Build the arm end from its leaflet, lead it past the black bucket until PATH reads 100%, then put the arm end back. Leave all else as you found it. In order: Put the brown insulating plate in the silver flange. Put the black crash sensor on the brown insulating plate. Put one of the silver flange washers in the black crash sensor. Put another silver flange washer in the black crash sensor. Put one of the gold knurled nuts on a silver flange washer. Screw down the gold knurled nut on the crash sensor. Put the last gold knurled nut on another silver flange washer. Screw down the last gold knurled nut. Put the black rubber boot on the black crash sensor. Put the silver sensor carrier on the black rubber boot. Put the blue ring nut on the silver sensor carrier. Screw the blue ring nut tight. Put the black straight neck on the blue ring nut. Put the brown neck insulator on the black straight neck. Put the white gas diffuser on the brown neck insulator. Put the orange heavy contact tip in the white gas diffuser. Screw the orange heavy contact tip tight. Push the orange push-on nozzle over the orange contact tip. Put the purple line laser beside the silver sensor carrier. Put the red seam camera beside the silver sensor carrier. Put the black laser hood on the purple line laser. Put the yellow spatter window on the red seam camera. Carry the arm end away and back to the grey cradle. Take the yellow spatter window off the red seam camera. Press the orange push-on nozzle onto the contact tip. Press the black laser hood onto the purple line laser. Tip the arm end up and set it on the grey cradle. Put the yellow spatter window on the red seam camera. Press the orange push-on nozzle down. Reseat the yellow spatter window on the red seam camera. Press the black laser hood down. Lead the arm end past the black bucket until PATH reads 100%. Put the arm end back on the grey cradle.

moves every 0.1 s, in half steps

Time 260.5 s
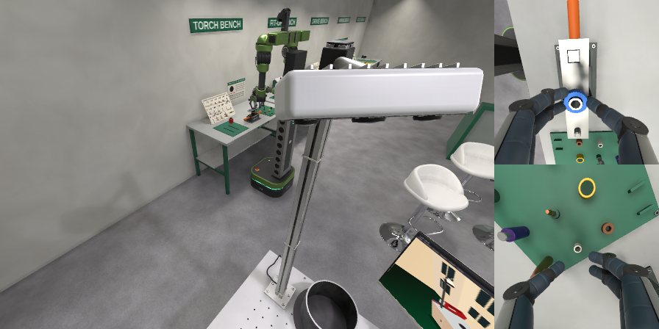C536 R546742925500600500538500408034t500474645i512526646m488525647e600665839 L519728862501600498440502580026t500522644i512480646m488478646e535663763

L499498497506580499500t500499500i500499500m500499500
L499498497503522499500t500501500i500498500m500498500
L501498496501458498500t500502500i500497500m500497500
L501500496500416500500t500503500i500497500m500497500
L499498497502420501500i500497500
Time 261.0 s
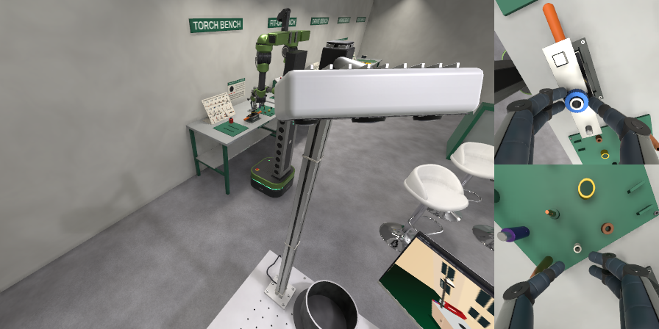C536 R546742925500600500538500408034t500474645i512526646m488525647e600665839 L519728862501600499451501587033t500526645i512477646m488475646e535664762

hold
hold
Li500498500m500499500
L499500497500496500500t500501500i500498500m500498500
Lt500502501i500497501
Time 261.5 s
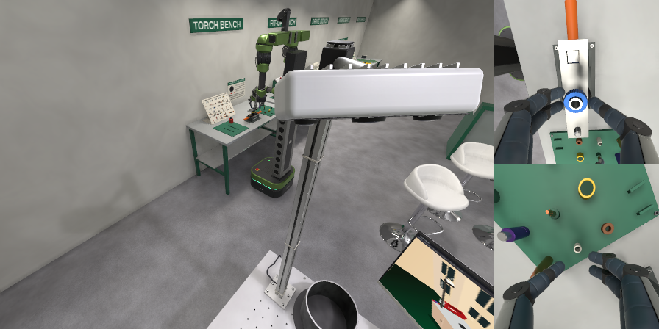C536 R546742925500600500539500408034t500474645i512526646m488525647e600665839 L519728862500600500433500574036t500527645i512474646m488473646e536663763

L501500498
hold
L502498497500492500500
L501498496500452500500
L501498496500402500500
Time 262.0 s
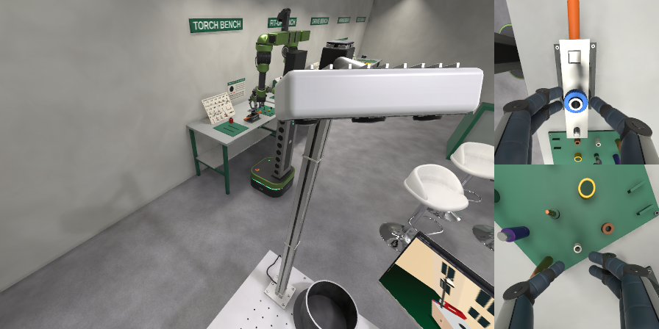C536 R546742925500600500538500408034t500474645i512526646m488525647e600665839 L519728862500600500429501570040t500529646i512472647m488472647e536663764

L501498496500362500500
L499498497501340503500
L498498499501332503500
L498496499498336503500t500496500i500505500m500504500
L498494496498378503500t500495500i500508500m500508500
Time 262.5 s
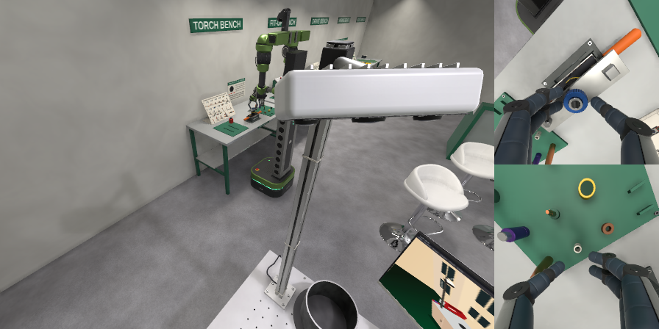C536 R546742925500600500538500408034t500474645i512526646m488525647e600665839 L519729862501600501402502481040t500530646i512473647m488473647e536659780

Lt500494498i500503499m500503499
Lt500489496i500508497m500505498
L502500487497496501500t500483494i500513495m500507497
L502502490498544499500i500515496m500508498
L503502492498594499500t500485496
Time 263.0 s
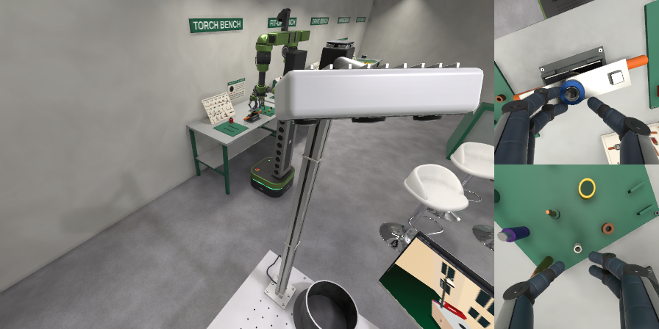C536 R546742925500600500538500408034t500474645i512526646m488525647e600665839 L519728862500600501410500456030t500523644i512470647m488482644e536657784

L502502494498638499500t500488497i500518496m500504500
L498502492497660501500t500491498i500519496m500504500
L497500491499670502500i500520495m500504499
L495500489499670502500t500492497m500506498
L494500488502664501500t500491497
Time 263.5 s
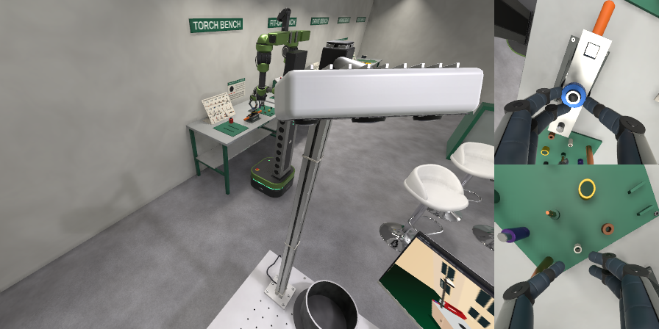C536 R546742925500600500538500408034t500474645i512526646m488525647e600665839 L520728863502600499412502548021t500518643i512473647m488485644e536662769

L495502489503654502500t500489497i500517496m500504499
L494502491505624503500t500494499i500508499m500501500
L496502492506582502500t500498499i500498500m500498500
L496502495504524501500t500497498i500497500m500500499
L496500495502462501500t500497498i500494500m500500499
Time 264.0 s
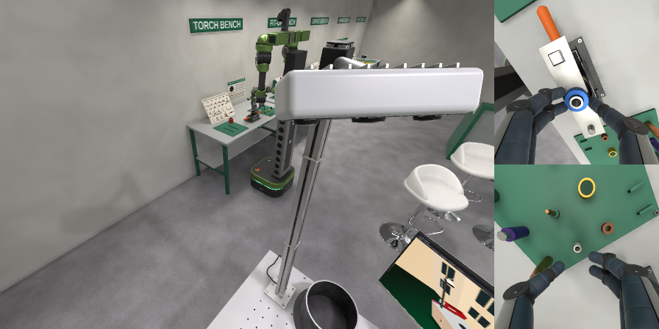C536 R546742925500600500539500408034t500474645i512526646m488525647e600665839 L520729862501600499466501594030t500525645i512475647m488480645e535664761

L496498495500410500500t500498498i500494500m500500499
L496498495499372502500i500497500
L498498496501350503500i500501500
L498496496501336506500t500496499i500501500
L498496496501330506500t500495499i500501500m500501499
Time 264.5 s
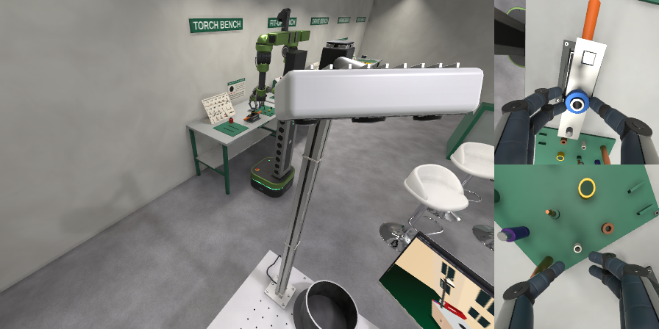C536 R546742925500600500538500408034t500474645i512526646m488525647e600665839 L520729862502600499411503545034t500526644i512471647m488479645e536662768

L498496499501328506500m500502499
L498494499499336504500t500502501i500505500m500497502
L498494499499378504500t500504502i500512500m500497502
Lt500497500i500504499m500502500
Lt500488497i500507497m500509498
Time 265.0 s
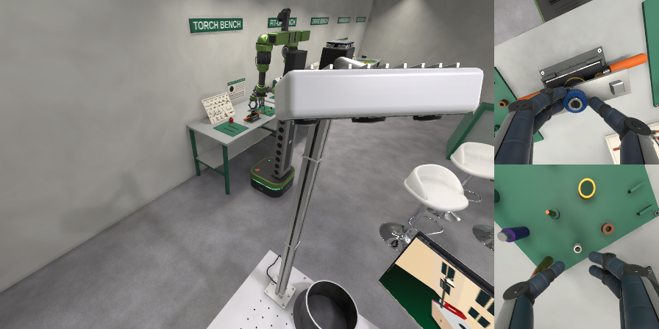C536 R546742925500600500538500408034t500474645i512526646m488525647e600665839 L519729862500600500411500455033t500526645i512478647m488475646e536657784

L499498497500498500500t500483494i500509496m500513496
L499498497498546499500t500489497i500508498m500510498
L500498500499596497500t500492498i500506499
L500498500500638500500
L501498498500660500500t500491498
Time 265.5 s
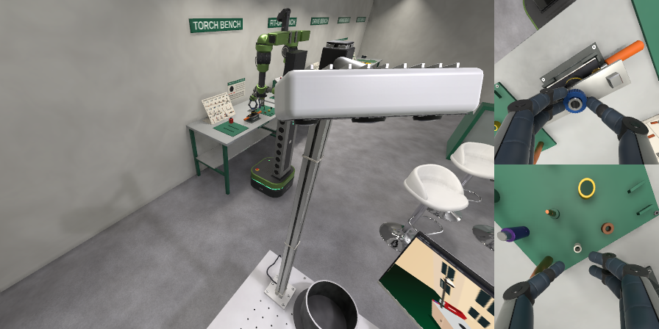C536 R546742925500600500539500408034t500474645i512526646m488525647e600665839 L519729862501600499401501486027t500523644i512478646m488478646e536659779

L501498498502668501500t500489497i500506498m500509498
L501498498502668501500t500487496i500507498m500510497
L501498498504660501500t500485495i500508498m500511497
L502498497504652501500
L501498498506622499500t500493498i500504499m500506499
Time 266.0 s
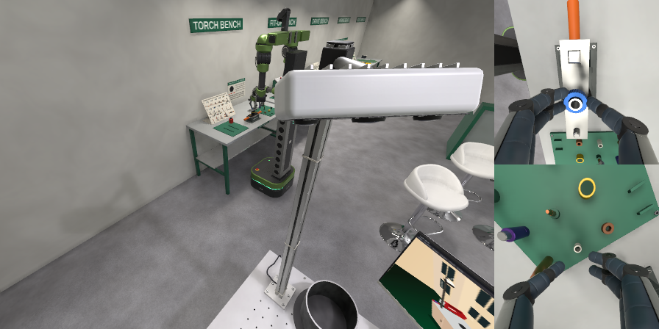C536 R546742925500600500538500408034t500474645i512526646m488525647e600665839 L519728862501600498439502580027t500523644i512479646m488478646e535663763

L501498498504582501500t500501500i500499500m500501500
L501498498504522501500t500502500i500498500m500498500
L501498496503458499500t500502500i500497500m500497500
L501500496501408498500t500502500i500496500m500496500
L501500496500370500500
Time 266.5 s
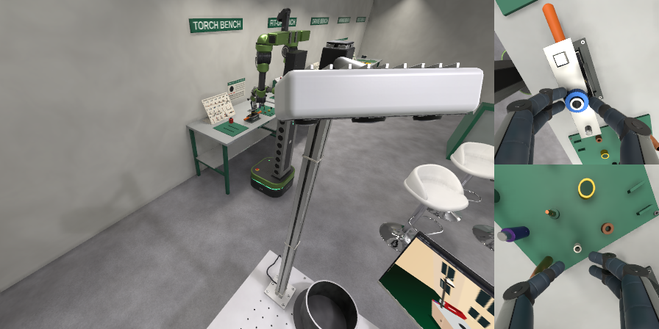C536 R546742925500600500538500408034t500474645i512526646m488525647e600665839 L519728862501600499451501587034t500527645i512477646m488475647e535664761

L499498497502348501500t500501500
L498496499501336503500
L497496501502330504500
L498496499499328504500i500499500m500499500
L498496499499336504500t500497501i500503501m500504500
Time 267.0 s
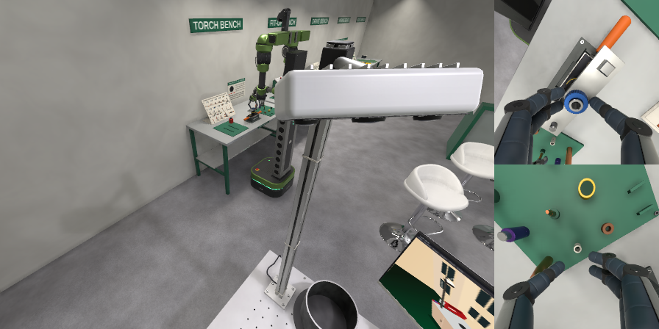C536 R546742925500600500538500408034t500474645i512526646m488525647e600665839 L519729862502600501400502502037t500528645i512474646m488473647e536660775

L499496497498378503500t500490501i500504501m500505500
Lm500505500
Lt500495500i500505500m500501500
L501496496497498501500t500497498i500503499m500503499
L501498496498546499500t500491496i500508497m500508497
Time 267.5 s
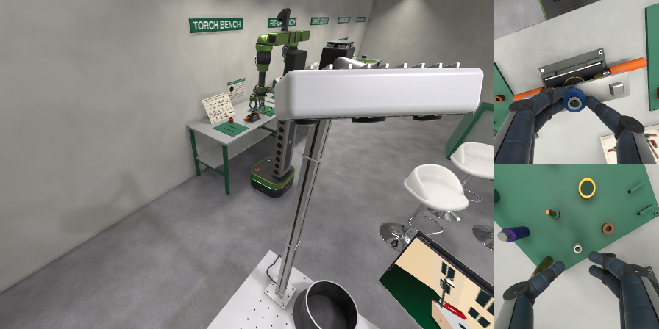C536 R546742925500600500538500408034t500474645i512526646m488525647e600665839 L519728862500600500412500452028t500522646i512477647m488475647e536656785

L501498498498596499500t500485494i500512496m500513496
L501498498501638498500t500483494i500514496m500514496
L501498498500658500500i500513496
L502498497502668501500i500512496
L502496497502664501500
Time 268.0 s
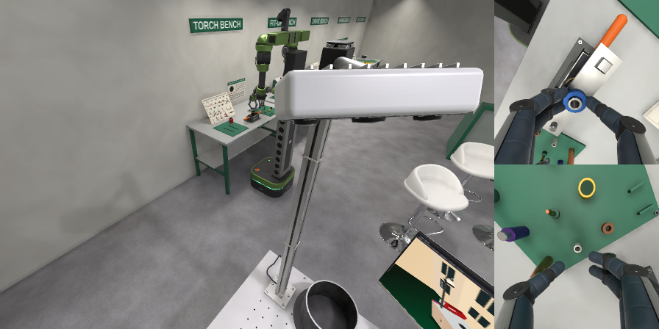C536 R546742925500600500539500408034t500474645i512526646m488525647e600665839 L519729862502600499404502528025t500521645i512479646m488477646e536661772

L501496498503622502500
L499496497503574502500
L499498497
hold
hold
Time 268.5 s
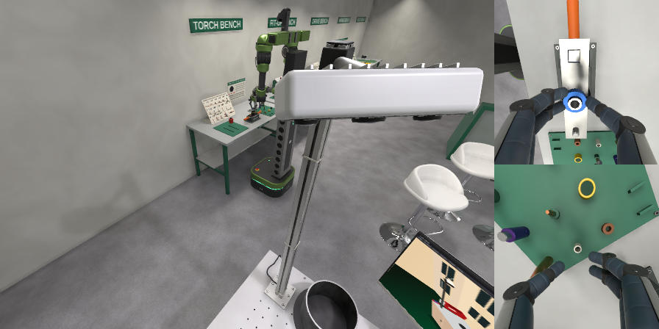C536 R546742925500600500538500408034t500474645i512526646m488525647e600665839 L519729862500600499431500573026t500521645i512479646m488477646e536663764

hold
L502498494501542498500
L503498495501582498500
L502498497501594498500t500492497i500506498m500506498
L501498496503572499500t500499500i500500501m500499500
